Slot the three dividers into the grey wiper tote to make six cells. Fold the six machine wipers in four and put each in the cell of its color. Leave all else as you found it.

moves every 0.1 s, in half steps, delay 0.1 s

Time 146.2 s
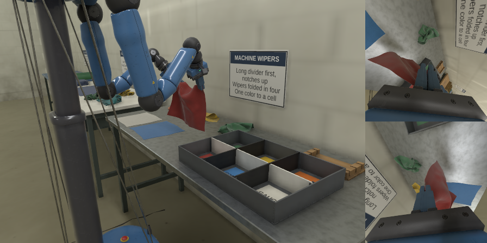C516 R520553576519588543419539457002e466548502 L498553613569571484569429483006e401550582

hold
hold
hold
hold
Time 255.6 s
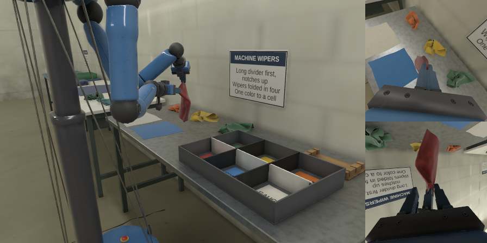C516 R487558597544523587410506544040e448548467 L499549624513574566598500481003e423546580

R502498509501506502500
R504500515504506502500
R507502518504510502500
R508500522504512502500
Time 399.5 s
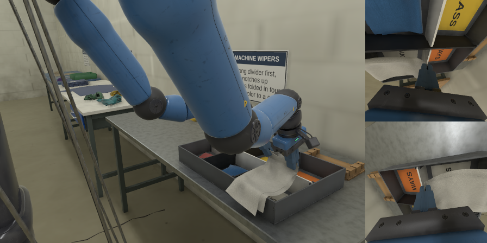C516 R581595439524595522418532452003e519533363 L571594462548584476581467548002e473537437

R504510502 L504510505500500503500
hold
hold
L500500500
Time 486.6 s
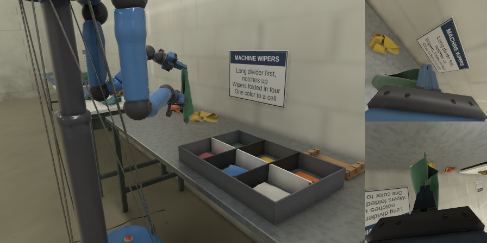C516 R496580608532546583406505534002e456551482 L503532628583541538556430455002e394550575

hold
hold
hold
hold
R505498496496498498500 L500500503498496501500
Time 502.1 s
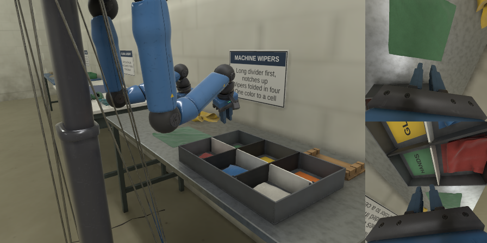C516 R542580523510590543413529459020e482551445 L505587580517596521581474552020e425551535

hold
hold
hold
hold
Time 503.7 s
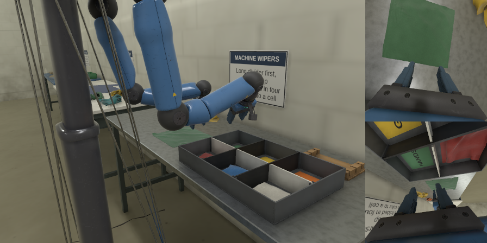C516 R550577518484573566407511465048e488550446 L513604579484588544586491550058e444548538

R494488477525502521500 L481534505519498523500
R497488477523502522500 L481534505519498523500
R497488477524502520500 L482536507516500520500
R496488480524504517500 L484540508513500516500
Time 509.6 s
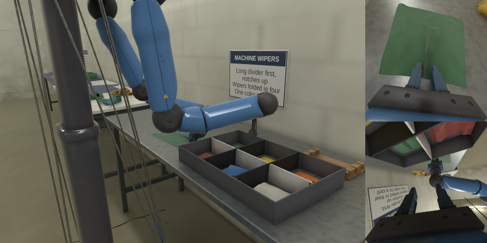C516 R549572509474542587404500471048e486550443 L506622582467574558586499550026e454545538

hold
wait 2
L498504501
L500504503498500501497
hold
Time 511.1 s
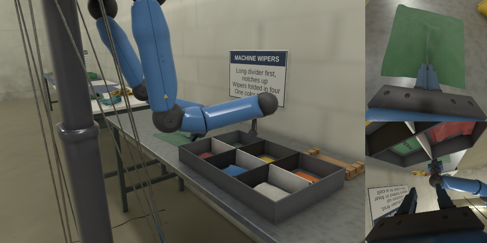C516 R549572509474542587404500471048e486550443 L506622582467574558586500550004e454545538

hold
hold
L498504501
hold
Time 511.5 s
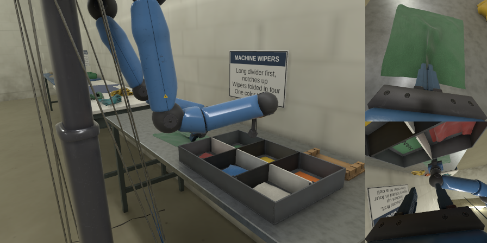C516 R549572509474542587404500471048e486550443 L506622582467574558587500550005e454545538

L498506501
hold
hold
L498504501
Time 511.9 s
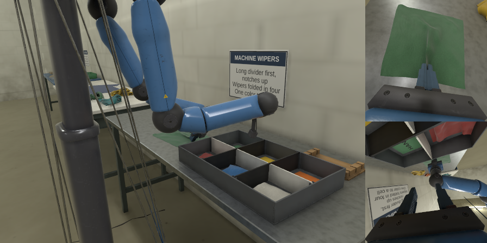C516 R549572509474542587404500471048e486550443 L506622582467574558587499550002e454545538

hold
hold
L498496501499500498500
L500484500
L501470502499502496500
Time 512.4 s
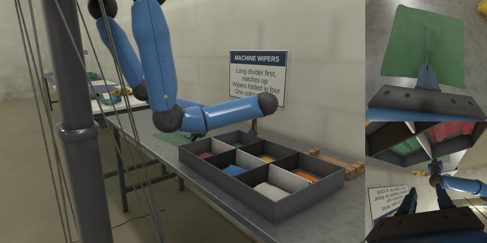C516 R549572509474542587404500471048e486550443 L506621582467575558587499550002e453545538

R498498501 L501460502498504494500
R497498503 L503448500498504494500
R495500507 L506438501498506491500
R493500511 L507436502498508488500
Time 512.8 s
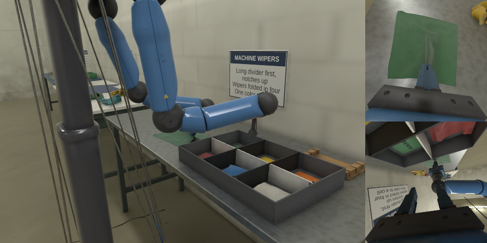C516 R549572510474542587404500471048e485550443 L507613583471577557588497548002e447547537

R493500513 L510436502497510487500
R491500515503502500500 L510436502497510487500
R493500516 L510438502497510487500
R491500518 L510436502499510486500
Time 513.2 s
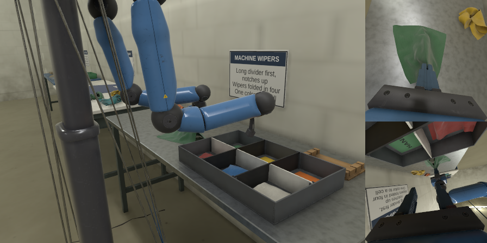C516 R547572513475541588404500472048e484551443 L509597583484581557590488541002e439549536

R491498518 L511436501499510486500
R490498519 L511436501497510487500
R489500522 L510438500496510485500
R490502526503500500500 L513438497496512485500
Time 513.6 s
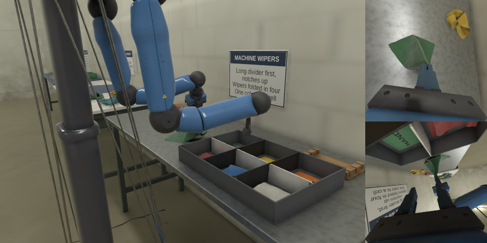C516 R545572517475541588404500472048e483551443 L511582583498583556592479534002e435550536

R488502530504502502500 L517436496496512485500
R489502534504502502500 L519436495496512485500
R488502536506502501500 L518436493496512485500
R486502537506502501500 L518436493496512483500
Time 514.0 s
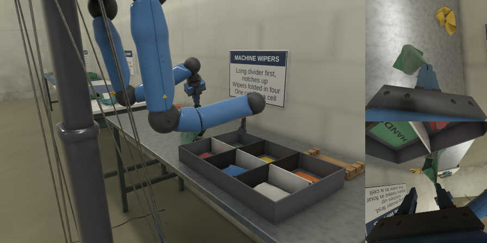C516 R542572524475538589404500473048e482551443 L515568582512584552592470527002e436550537

R486502537504504502500 L516438495496512483500
R488502530 L515446496497512487500
R489502524503502500500 L512456496497510490500
R492500519 L509466495497506493500
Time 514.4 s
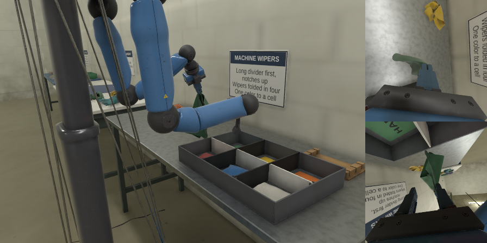C516 R540573531476536590403500475048e482551443 L518557581525584549590461520002e437549537

R496500514503500500500 L507476497498504494500
L504488499
hold
hold
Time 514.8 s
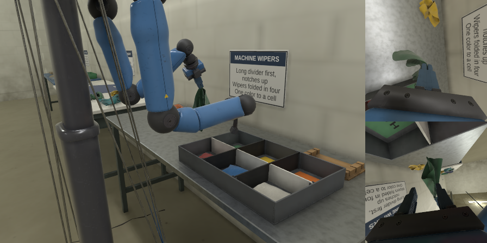C516 R539573534477534591403500475048e482551444 L520551580531583546589457518002e439549538

hold
hold
hold
hold
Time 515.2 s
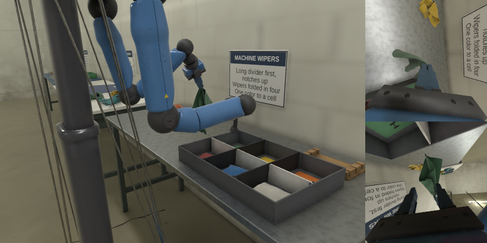C516 R539573534477534591403500475048e482551444 L520551580531583546589458518002e439549538

hold
hold
hold
hold
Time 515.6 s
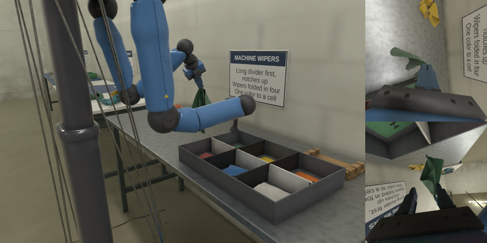C516 R539573534477534591403500475048e482551444 L520551580530583546589458518002e439549538

hold
hold
hold
hold
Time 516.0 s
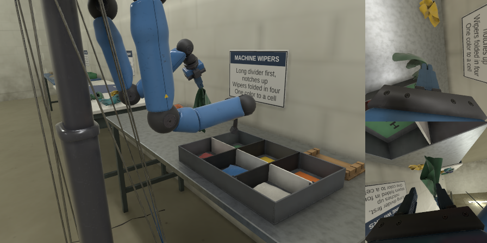C516 R539573534477534591403500475048e482551444 L520551580530583546589458518002e439549538

hold
hold
hold
hold
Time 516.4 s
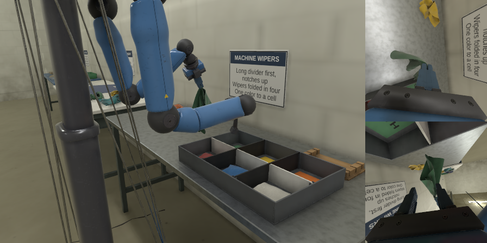C516 R539573534477534591403500475048e482551444 L520551580530583546589458518002e439549538

hold
hold
hold
hold
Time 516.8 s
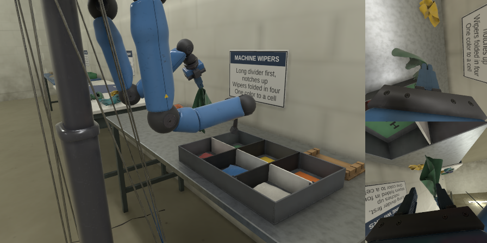C516 R539573534477534591403500475048e482551444 L520551580530583546589458518002e439549538

hold
hold
hold
hold
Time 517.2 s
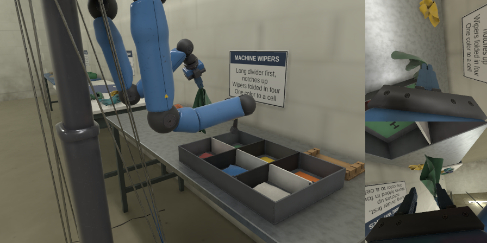C516 R539573534477534591403500475048e482551444 L520551580530583546589458518002e439549538

hold
hold
hold
hold
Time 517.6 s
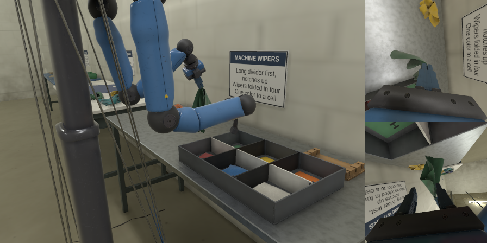C516 R539573534477534591403500475048e482551444 L520551580530583546589458518002e439549538

hold
hold
hold
hold
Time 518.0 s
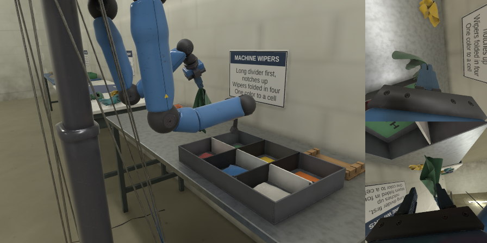C516 R539573534477534591403500475048e482551444 L520551580530583546589458518002e439549538

hold
hold
hold
hold
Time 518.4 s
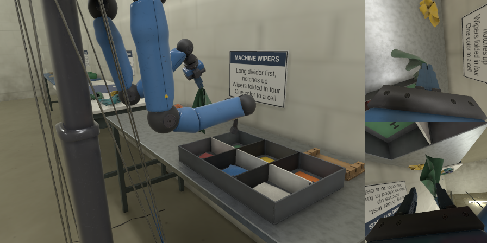C516 R539573534477534591403500475048e482551444 L520551580530583546589458518002e439549538

hold
hold
hold
hold
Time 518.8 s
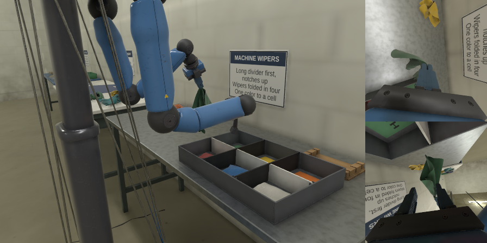C516 R539573534477534591403500475048e482551444 L520551580530583546589458518002e439549538

hold
hold
hold
hold
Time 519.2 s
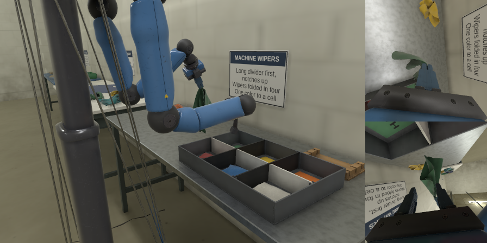C516 R539573534477534591403500475048e482551444 L520551580530583546589458518002e439549538

hold
hold
hold
hold
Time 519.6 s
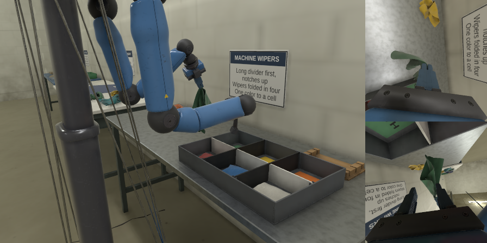C516 R539573534477534591403500475048e482551444 L520551580530583546589458518002e439549538

hold
hold
hold
hold
hold
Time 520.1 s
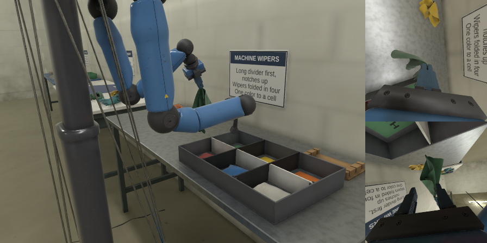C516 R539573534477534591403500475048e482551444 L520551580530583546589458518002e439549538

hold
hold
hold
R495498504497504500486
R490498510496510501500
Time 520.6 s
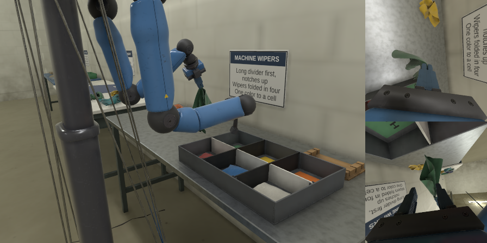C516 R539573534477534591403500476048e482551444 L520551580530583546589458518002e439549538

R484498515494514499500
R481498518492518499500
R476498522487524500500
R473496524487528500500
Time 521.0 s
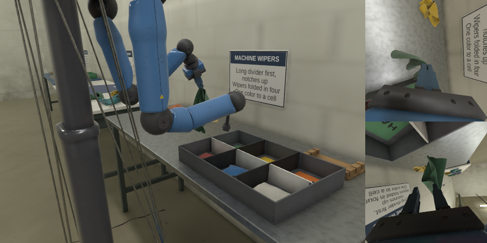C516 R535573538488540591401499488034e477551441 L520551580530583546589458518002e439549538

R472496526487528500500
R472496526487528500500
R472496526486528499500
R475496523487528497500
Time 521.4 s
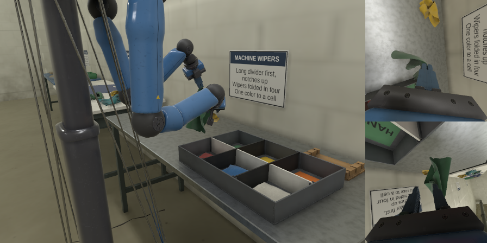C516 R528572545510551586401500512034e471550433 L520551580530583546589458518002e439549538

R478496523497528493500
R482494525504528486500
R482492525507528484500
R483492524507526484500
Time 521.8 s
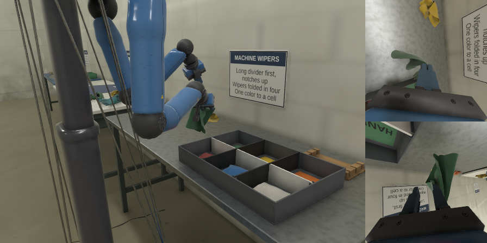C516 R524571550533548581406508533034e473550429 L520551580530583546589458518002e439549538

R483494524505526483500
R485494525506526482500
R490494529507526484500
R494496531506524485500
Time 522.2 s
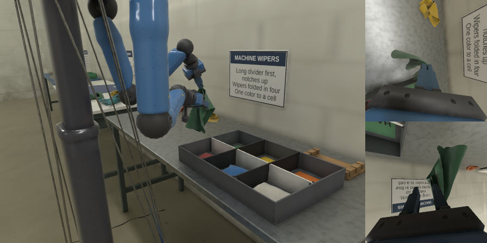C516 R520570556554539575416518551034e477550433 L520551580530583546589458518002e439549538

R498500532504514492500
R500504531
R502504524
R501504517
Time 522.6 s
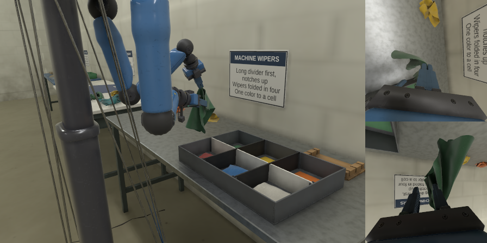C516 R520570563560536572420520556034e478551441 L520551580530583546589458518002e439549538

hold
hold
hold
R504502505
R510504512
